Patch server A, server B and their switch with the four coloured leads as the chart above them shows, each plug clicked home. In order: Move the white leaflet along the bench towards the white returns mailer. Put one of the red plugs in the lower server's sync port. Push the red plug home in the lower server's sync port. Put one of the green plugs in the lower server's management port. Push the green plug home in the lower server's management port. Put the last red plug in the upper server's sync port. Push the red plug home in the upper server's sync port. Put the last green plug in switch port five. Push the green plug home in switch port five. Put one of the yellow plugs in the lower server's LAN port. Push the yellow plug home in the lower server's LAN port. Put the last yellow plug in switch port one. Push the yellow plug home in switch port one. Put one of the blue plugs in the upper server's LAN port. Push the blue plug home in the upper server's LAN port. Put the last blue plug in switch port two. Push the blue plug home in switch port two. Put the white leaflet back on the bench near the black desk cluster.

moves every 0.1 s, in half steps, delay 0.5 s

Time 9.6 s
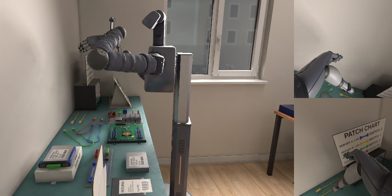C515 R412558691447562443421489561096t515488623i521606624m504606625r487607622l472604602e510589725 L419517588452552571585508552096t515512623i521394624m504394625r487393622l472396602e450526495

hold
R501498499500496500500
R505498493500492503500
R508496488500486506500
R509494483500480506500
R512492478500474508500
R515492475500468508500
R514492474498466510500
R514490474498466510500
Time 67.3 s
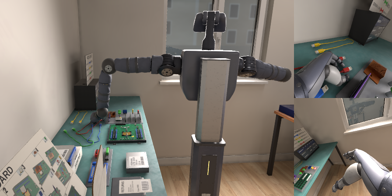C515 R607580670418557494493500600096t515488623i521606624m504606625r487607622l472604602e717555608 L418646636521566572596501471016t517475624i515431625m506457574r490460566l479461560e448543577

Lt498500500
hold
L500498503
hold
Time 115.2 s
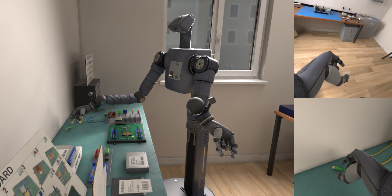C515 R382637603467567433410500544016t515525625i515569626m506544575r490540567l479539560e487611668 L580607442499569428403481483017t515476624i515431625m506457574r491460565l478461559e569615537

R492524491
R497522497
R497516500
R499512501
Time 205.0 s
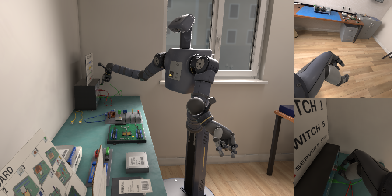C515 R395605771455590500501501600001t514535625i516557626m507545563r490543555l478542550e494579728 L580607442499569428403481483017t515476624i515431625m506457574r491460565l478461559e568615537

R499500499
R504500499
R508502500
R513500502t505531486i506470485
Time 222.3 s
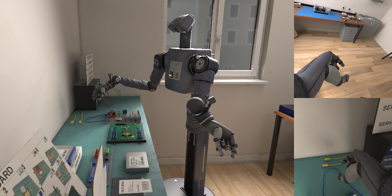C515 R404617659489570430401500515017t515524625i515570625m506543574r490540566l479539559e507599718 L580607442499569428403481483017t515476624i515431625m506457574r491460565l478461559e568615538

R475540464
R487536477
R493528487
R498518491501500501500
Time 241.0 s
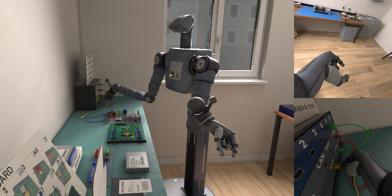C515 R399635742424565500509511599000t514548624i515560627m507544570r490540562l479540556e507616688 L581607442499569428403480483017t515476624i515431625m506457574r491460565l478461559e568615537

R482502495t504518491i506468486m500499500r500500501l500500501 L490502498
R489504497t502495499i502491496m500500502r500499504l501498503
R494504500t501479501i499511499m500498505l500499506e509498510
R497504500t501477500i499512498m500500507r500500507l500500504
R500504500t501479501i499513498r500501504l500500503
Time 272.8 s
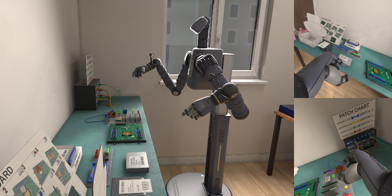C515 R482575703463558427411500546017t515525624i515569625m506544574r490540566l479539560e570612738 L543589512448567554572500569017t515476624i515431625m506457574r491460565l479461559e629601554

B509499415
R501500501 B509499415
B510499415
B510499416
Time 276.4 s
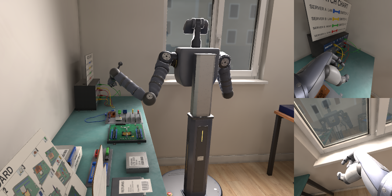C515 R618575795421558520525500597017t515525624i515569625m506544574r490540566l479539560e672612717 L444593691541567562583500445017t515476624i515431625m506457574r491460565l479461559e507601618

L467580487494508505500
L478582496494508505500
L490574507
L498562513497502503500
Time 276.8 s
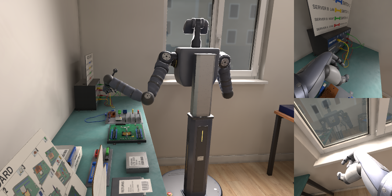C515 R618575795421558520525500597017t515525624i515569625m506544574r490540566l479539560e672612717 L435607686543570556580500439017t515476624i515431625m506457574r491460565l479461559e504601620

L502550514
L502536511
L502524509
L501518504
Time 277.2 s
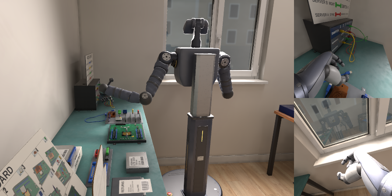C515 R618575795421558520525500597017t515525624i515569625m506544574r490540566l479539560e672612717 L428626684544574551575500434017t515476624i515431625m506457574r491460565l479461559e500602624

L501510501
L501504501
hold
hold
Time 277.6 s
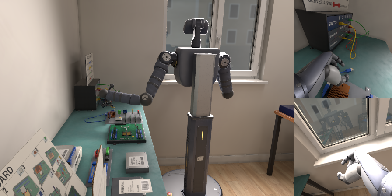C515 R618575795421558520525500597017t515525624i515569625m506544574r490540566l479539560e672612717 L429634686544574550575500434017t515476624i515431625m506457574r491460565l479461559e501604627

L501502507
L502508514
L505514523
L504520529501498499500
L503524527
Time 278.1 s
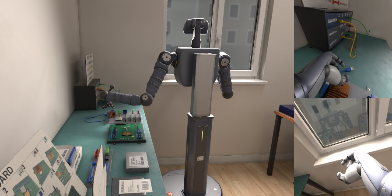C515 R618575795421558520525500597017t515525624i515569625m506544574r490540566l479539560e672612717 L429636687544575550575500434017t515476624i515431625m506457574r491460565l479461559e501605628

L502526520
L501524510
L501522504
L501516501
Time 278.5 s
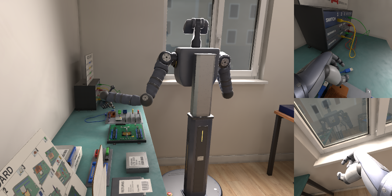C515 R618575795421558520525500597017t515525624i515569625m506544574r490540566l479539560e672612717 L430638691544574550575500434017t515476624i515431625m506457574r491460565l479461559e502607630

L500510500
L499506499
hold
hold
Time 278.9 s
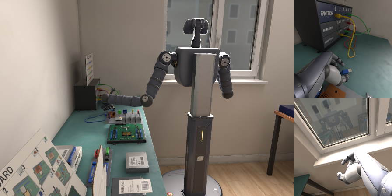C515 R618575795421558520525500597017t515525624i515569625m506544574r490540566l479539560e672612717 L430643694544574551576500435017t515476624i515431625m506457574r491460565l479461559e502608632

Lt499495499i500504499
Lt500489498i501510498m500500498r500499498l501499498
Lt501485496i502515496m500500497r500500497
Lt501484495i502516495m500500497l501499497
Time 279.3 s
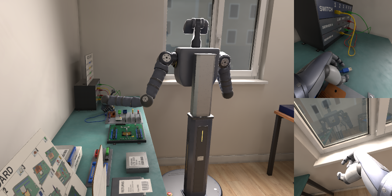C515 R618575795421558520525500597017t515525624i515569625m506544574r490540566l479539560e672612717 L430646694544574551576500435017t516476624i515431625m506457574r491460565l479461559e502608633

Lt501484495i502515495m500500497r500500497
Li502514495m500500497r500500497l500500498
Lt501484495i502515495m500500497l500500498
Lt502482493i503517493m500500497r499500497l500500498
Lt502481493i503518493m500500497l500499498
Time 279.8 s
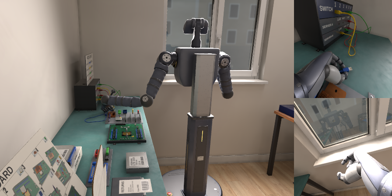C515 R618575795421558520525500597017t515525624i515569625m506544574r490540566l479539560e672612717 L430646694544574551576500435002t516466622i516440623m506457571r491460563l479460558e502608633

Lt502480492i503520492m500500497r500499497l500499498
Lt503479492m500500497r500499498l500499498
Lt502478491i504521491m500499498l500499498
Lt502477491i504522491r500499499
Lt503476490i505523490m500499499l500499499
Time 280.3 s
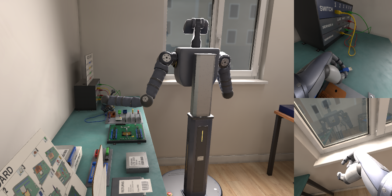C515 R618575795421558520525500597017t515525624i515569625m506544574r490540566l479539560e672612717 L430646694544574551576500435000t516464623i516441623m506457567r490460560l479460554e502608633

Li504524489m500499499r500499499
Lt503476489r499499499
Lt503475489i505525488
Lr499498499
Lt504474488i505526487
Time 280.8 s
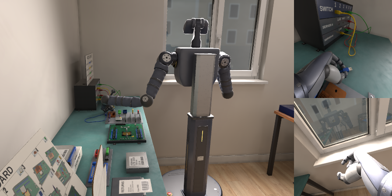C515 R618575795421558520525500597017t515525624i515569625m506544574r490540566l479539560e672612717 L430646694544574551576500435001t515464623i517441624m506456564r490459557l478459552e502608633

L500490500t504473488i505527487
L500474500t504472487i505527486
L501454501500496500500
L504438507500492500500
L509438513500482500500
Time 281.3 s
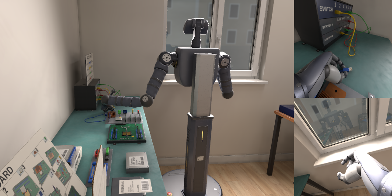C515 R618575795421558520525500597017t515525624i515569625m506544574r490540566l479539560e672612717 L430646694544574551576500435001t515464623i516441624m506455563r490457556l478458551e502608633

L513450520500472500500
L516464526500466500500
L516472529500464500500
L516478529500462500500
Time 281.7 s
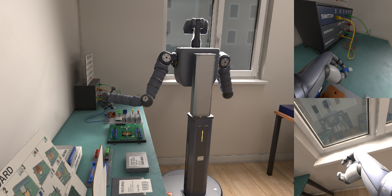C515 R618575795421558520525500597017t515525624i515569625m506544574r490540566l479539560e672612717 L430637695542574552578500437001t515464623i517442624m506455563r489457556l478458551e503607630

L516480529501462499500
L517480530501464499500
L516482532500464500500
L514482533500464500500
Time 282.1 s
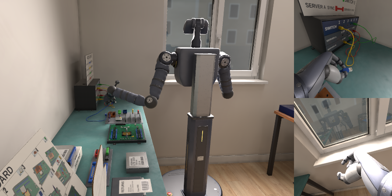C515 R618575795421558520525500597017t515525624i515569625m506544574r490540566l479539560e672612717 L432629700530574559589500454001t515464623i517442624m506455563r489457556l478458551e509609629

L513484535500464500500
L511486536500464500500
L510486537500464500500t506472487
L507486537499462501500e530516583
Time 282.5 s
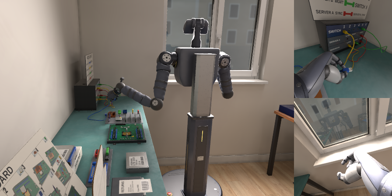C515 R618575795421558520525500597017t515525624i515569625m506544574r490540566l479539560e672612717 L435624706513574566598500481001t515464623i517442624m506455563r489457556l478458551e520614633

L507488537497462500500e521510570
L507488537499464499500e513506561
L504488537500464500500e507502558
L501490537499464501500e502500558
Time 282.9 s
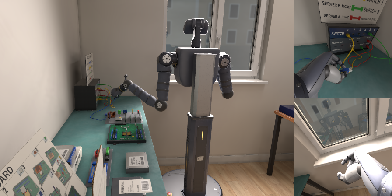C515 R618575795421558520525500597017t515525624i515569625m506544574r490540566l479539560e672612717 L437621714494574567600500509001t515464623i517442624m506455563r489457556l478458551e528620647

L500490538499464501500e496498558
L498490540500462500500e489494556
L498490540500462500500e482492554
L495490539499464501500e475492556
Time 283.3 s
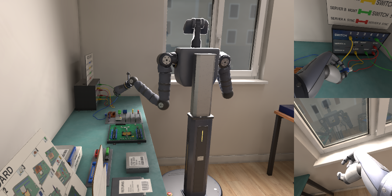C515 R618575795421558520525500597017t515525624i515569625m506544574r490540566l479539560e672612717 L438617723474574562592499539001t516464623i517442624m506455563r489457556l478458551e534623666

L494490538497464500500e477488564
L493490539499464499500e484480574
L490490539500464500500
L486492538500464500500
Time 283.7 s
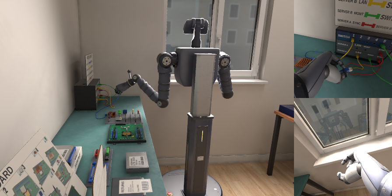C515 R618575795421558520525500597017t515525624i515569625m506544574r490540566l479539560e672612717 L438615730460574554580500560001t516464623i517442624m506455563r489457556l478458551e533622675

L482492533500462500500
L475494529500464500500
L469496523500464500500
L464496514500464500500
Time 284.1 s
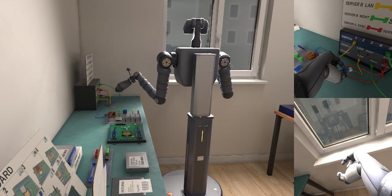C515 R618575795421558520525500597017t515525624i515569625m506544574r490540566l479539560e672612717 L436613738447574540560500580001t516464623i517442624m506455563r489457556l478458551e529619689

L463498507500464500500
L463500501500464500500
L463504498500464500500
L458508495501464499500
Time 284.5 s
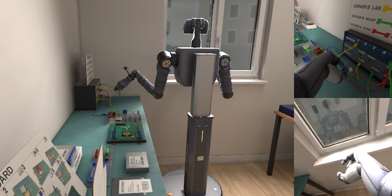C515 R618575795421558520525500597017t515525624i515569625m506544574r490540566l479539560e672612717 L431612745437574524536500593001t516464623i517442624m506455563r489457556l478458551e525612706

L451510494501464499500
L447518489500472500500
L444526483500484500500
L450528481
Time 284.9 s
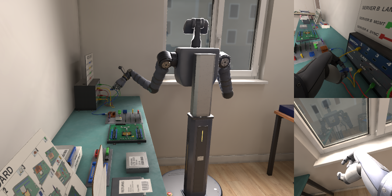C515 R618575795421558520525500597017t515525624i515569625m506544574r490540566l479539560e672612717 L423612746433574505509500600001t516464623i517442624m506455563r489457556l478458551e516603717

L460522483
L472516487
L483510494
L492506497
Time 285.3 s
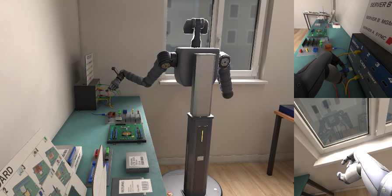C515 R618575795421558520525500597017t515525624i515569625m506544574r490540566l479539560e672612717 L412615743434574490485500599001t516464623i517442624m506455563r489457556l478458551e502591723

L496504498
L496500498
hold
hold
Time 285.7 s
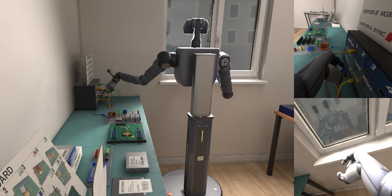C515 R618575795421558520525500597017t515525624i515569625m506544574r490540566l479539560e672612717 L403620740434574489484500599001t516464623i517442624m506455563r489457556l478458551e494587722

hold
hold
hold
hold
